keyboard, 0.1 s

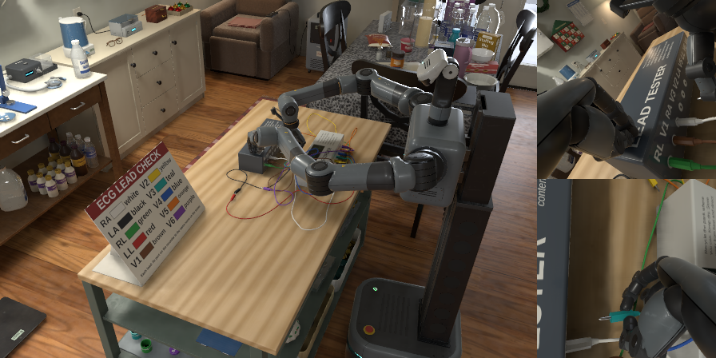R 78 1084 1741, -36 87 -34, 76 48 43, 0, tips 13 35 107, 24 53 109, 6 45 64, -14 42 57. L -45 1029 1690, -9 96 28, 29 29 -91, 0, tips 15 -47 121, 24 -51 125, 6 -52 125, -13 -51 121. Base. Camera 1129, 0 57 82, 100 0 0

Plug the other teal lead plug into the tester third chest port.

R> a3 f2 w1
